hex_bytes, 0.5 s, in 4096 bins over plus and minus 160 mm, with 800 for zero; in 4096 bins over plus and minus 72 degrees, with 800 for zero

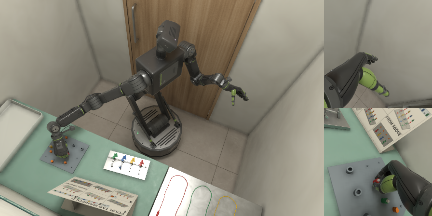R -568 1515 524, 0 100 0, 27 0 -96, 2, tips 15 33 125, 16 58 126, 6 43 74, -10 40 66, -22 39 59. L 576 1358 852, 34 49 -80, -90 -9 -43, 96, tips 15 12 123, 21 -106 124, 4 -106 125, -13 -107 122, -28 -104 102. Base. Camera 1542, 3 86 50, 100 -3 0

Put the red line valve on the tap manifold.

7FC7FE79D800800800FF18118687CC81D7867C58018027CC8017FF7D080A8077DD800800800800800800000800800800800800800800800800800800800800800800800800800
